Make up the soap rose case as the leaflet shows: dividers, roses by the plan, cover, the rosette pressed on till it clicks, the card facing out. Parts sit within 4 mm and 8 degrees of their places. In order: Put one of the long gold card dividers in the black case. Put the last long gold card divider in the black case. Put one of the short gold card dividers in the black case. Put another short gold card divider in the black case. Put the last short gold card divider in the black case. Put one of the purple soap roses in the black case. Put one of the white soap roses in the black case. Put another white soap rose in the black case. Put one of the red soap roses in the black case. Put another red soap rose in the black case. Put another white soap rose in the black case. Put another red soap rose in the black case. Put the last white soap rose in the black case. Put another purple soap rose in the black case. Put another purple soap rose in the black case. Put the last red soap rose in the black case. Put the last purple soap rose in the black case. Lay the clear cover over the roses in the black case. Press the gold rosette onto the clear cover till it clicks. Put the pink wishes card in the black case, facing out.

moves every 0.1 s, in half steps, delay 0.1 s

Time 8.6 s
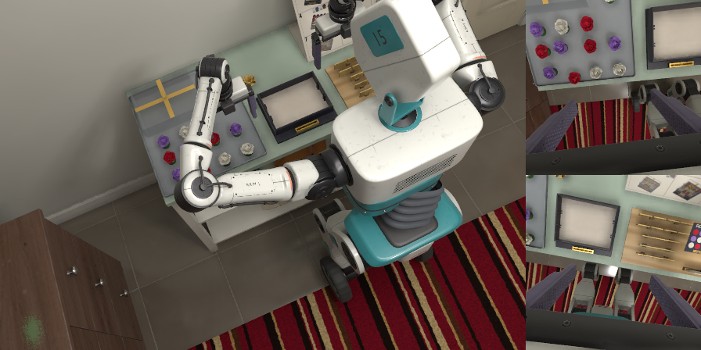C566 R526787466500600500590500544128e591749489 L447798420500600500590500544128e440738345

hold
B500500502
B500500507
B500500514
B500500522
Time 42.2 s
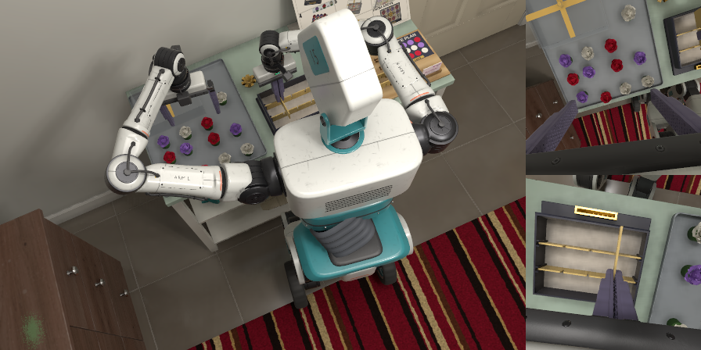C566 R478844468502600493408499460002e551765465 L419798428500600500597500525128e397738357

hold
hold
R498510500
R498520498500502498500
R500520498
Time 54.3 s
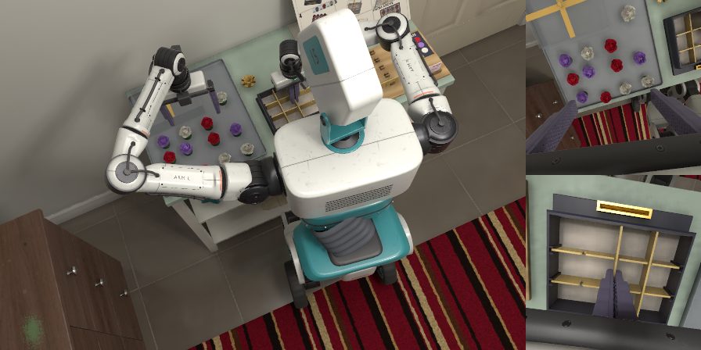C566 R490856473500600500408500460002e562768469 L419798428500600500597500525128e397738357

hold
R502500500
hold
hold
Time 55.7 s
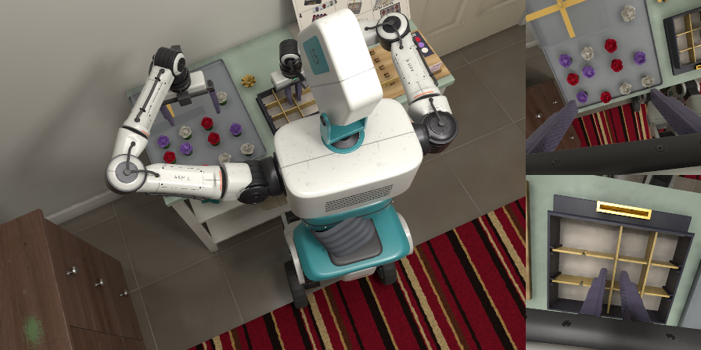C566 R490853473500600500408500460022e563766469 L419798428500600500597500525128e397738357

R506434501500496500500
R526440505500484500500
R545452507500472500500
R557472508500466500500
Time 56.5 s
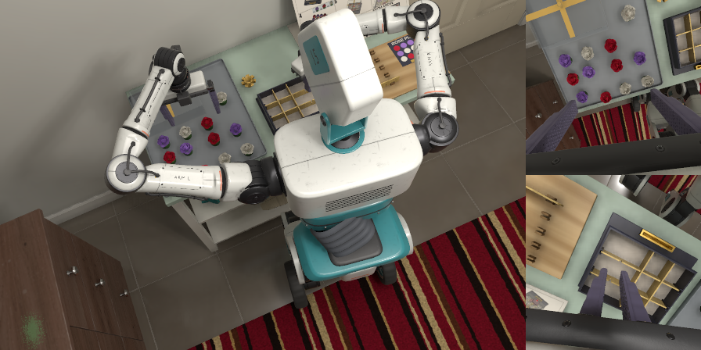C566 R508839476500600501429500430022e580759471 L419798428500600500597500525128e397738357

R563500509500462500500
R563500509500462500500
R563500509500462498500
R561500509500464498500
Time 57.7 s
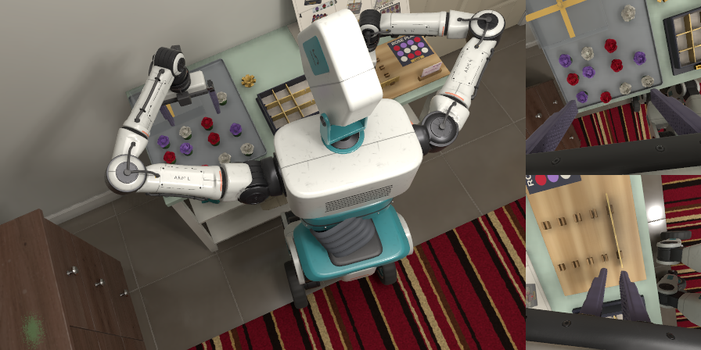C566 R549839482499600500507500400022e620762461 L419798428500600500597500525128e397738357

R561506511500464498500
R557524508498466498500
R549542508498470498500e531514479
R532546506500480500500
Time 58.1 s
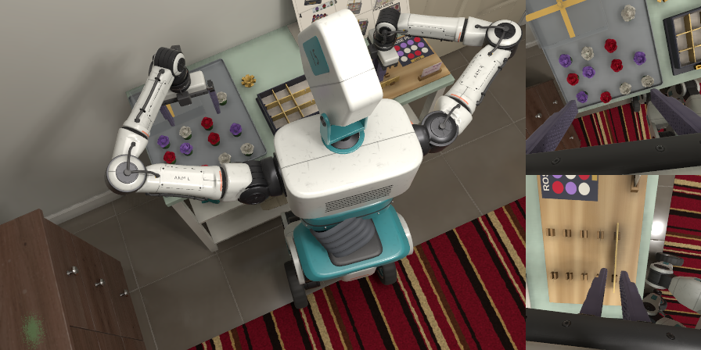C566 R562842484500600500533500406022e630765455 L419798428500600500597500525128e397738357

R514538502
R504522500
R500506500500500500500
hold
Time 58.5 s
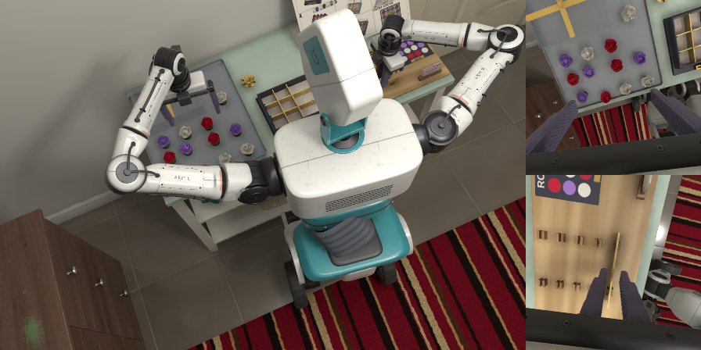C566 R565849484500600500539500408022e632768453 L419798428500600500597500525128e397738357

R500500500
R498502500
R492508497
R487514494
R489526495
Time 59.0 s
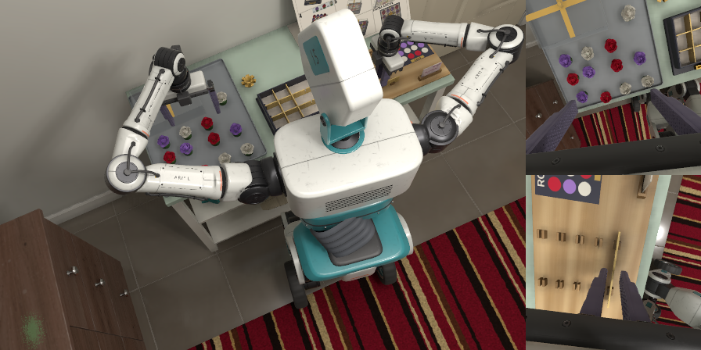C566 R564850484500600500539500408022e632768454 L419798428500600500597500525128e397738357

R496534498
R500532500
R500524500
R498512500
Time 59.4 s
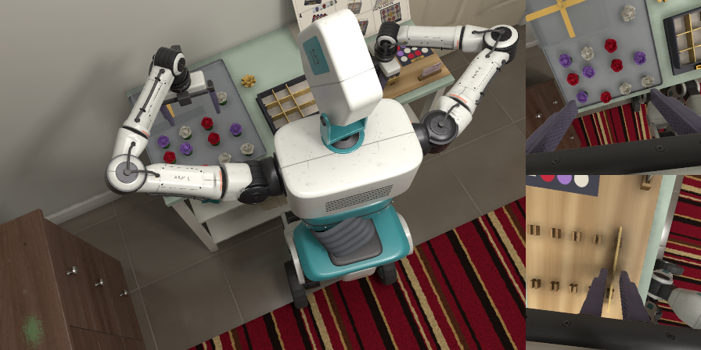C566 R563857483500600500539500408022e630771455 L419798428500600500597500525128e397738357

R500504500
hold
R500500500500500498478
hold
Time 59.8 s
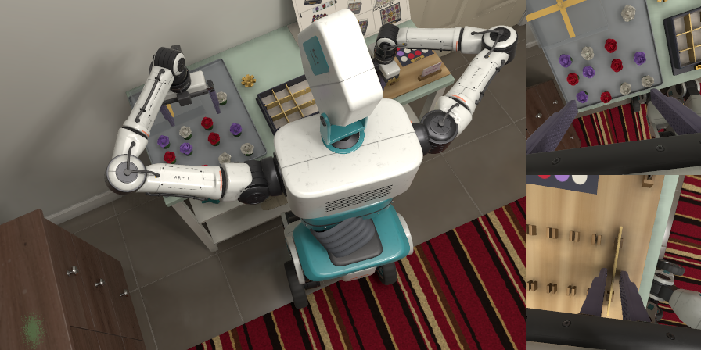C566 R563858483500600500539500408022e630771455 L419798428500600500597500525128e397738357

hold
hold
hold
hold
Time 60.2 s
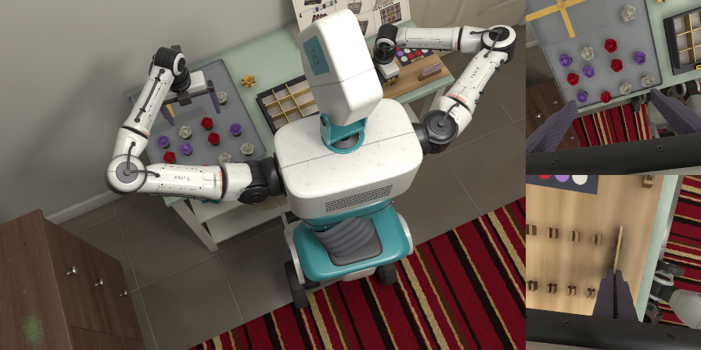C566 R563858483501600500539500408002e630771456 L419798428500600500597500525128e397738357

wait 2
R500480500
R498456500500500502500
R488432499500508502500
R476422497500520500500e485462506
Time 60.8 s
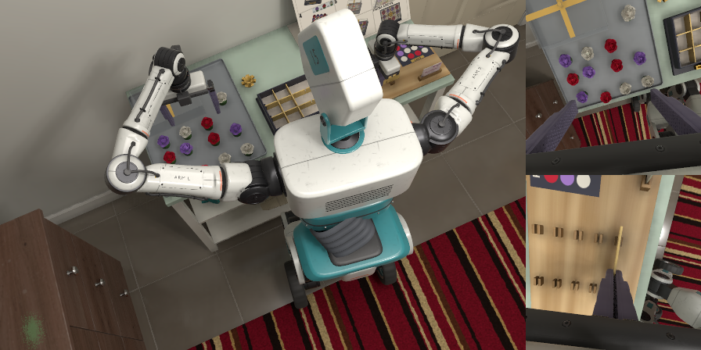C566 R562851483500600500539500408002e630770455 L419798428500600500597500525128e397738357

R462434498500528498500
R454456497500534498500
R450476496500538498500
R448484496500540498500
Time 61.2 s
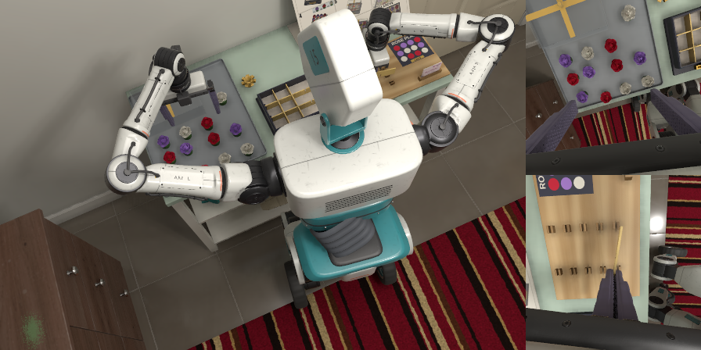C566 R552838483501600501513500401002e623762460 L419798428500600500597500525128e397738357

R448490496500538498500
R448494494500538500500
R448498494500538500500
R448498496500538500500
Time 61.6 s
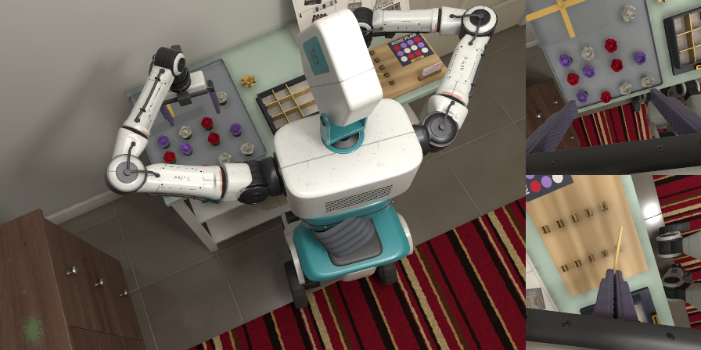C566 R541837482503600500484500401002e612760465 L419798428500600500597500525128e397738357

R448498496500538500500
R448500496500538500500
R450500494500538500500e448490512
R450500494498538498500
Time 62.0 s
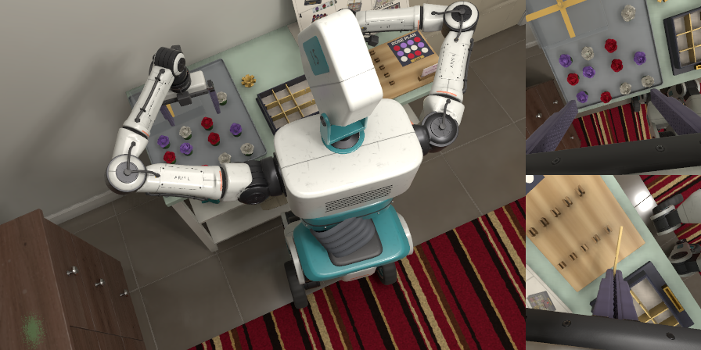C566 R531837481503600499459500409002e604759468 L419798428500600500597500525128e397738357

R448500496500538500500
R448502496500538500500
R448502494500538500500
R448504494498538500500
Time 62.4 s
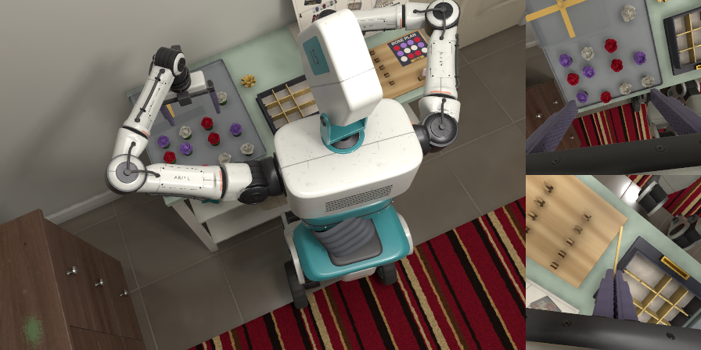C566 R520837480504600497435500424002e592758470 L419798428500600500597500525128e397738357

R448506496498538500500
R448508496500538500500
R450514494500536500500
R454522495500532500500
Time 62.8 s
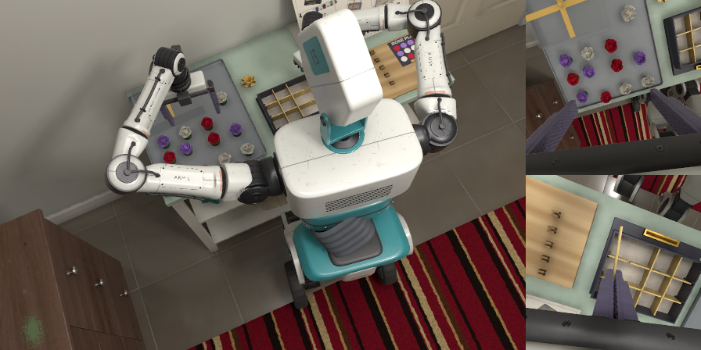C566 R509838479503600495416500446002e581759471 L419798428500600500597500525128e397738357

R466528498500524500500
R480526500500514500500
R492518499
hold
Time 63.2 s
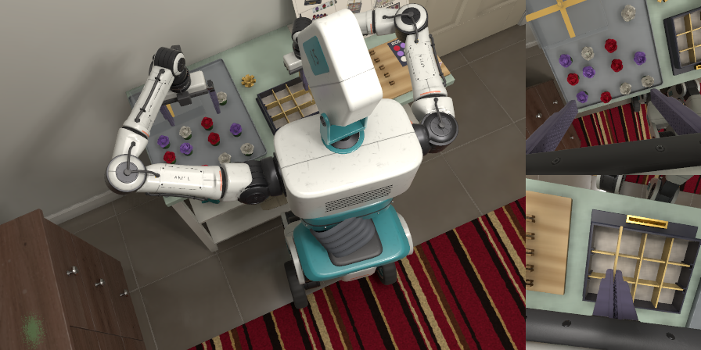C566 R502844478503600494408500460002e573762471 L419798428500600500597500525128e397738357

hold
hold
R502508500500502500500
R502516498
R500518498
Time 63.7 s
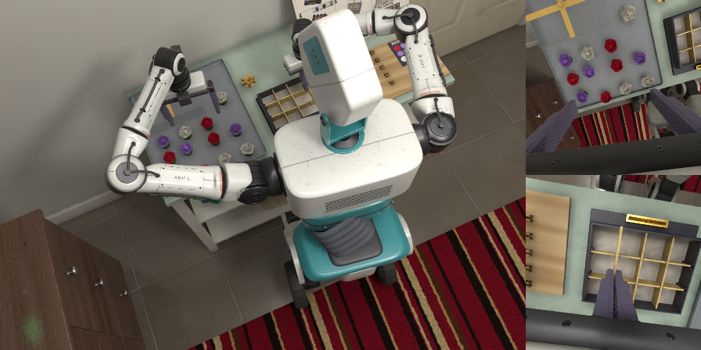C566 R502845478503600494408500460002e573763471 L419798428500600500597500525128e397738357

R500516500
R500512504
R497506506
R498506504504500502500
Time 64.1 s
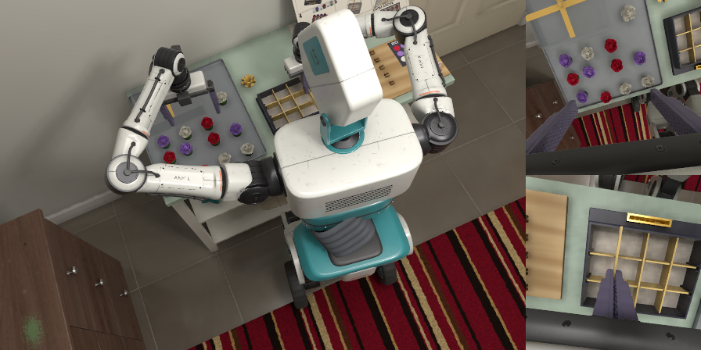C566 R502848478503600494408500461002e573764471 L419798428500600500597500525128e397738357

R500510500506500505500
R500514500508500505500
R502520500508500503500
R500524498
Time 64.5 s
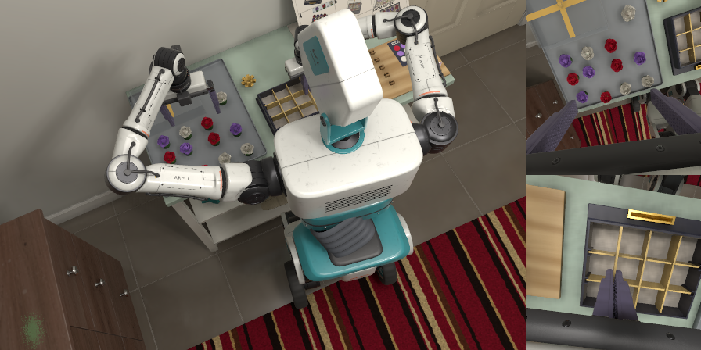C566 R502850479500600498408499461002e574765471 L419798428500600500597500525128e397738357

R500524498502500500500e498502500
R500522498
R500518498
hold
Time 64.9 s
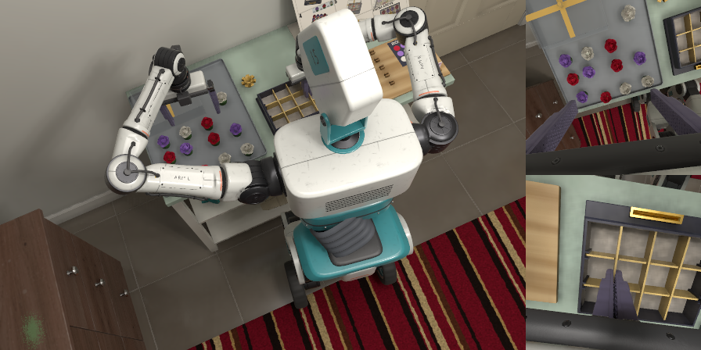C566 R502855478500600500408500460002e574766471 L419798428500600500597500525128e397738357

R500504500
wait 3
R500500500500500500520
hold
hold
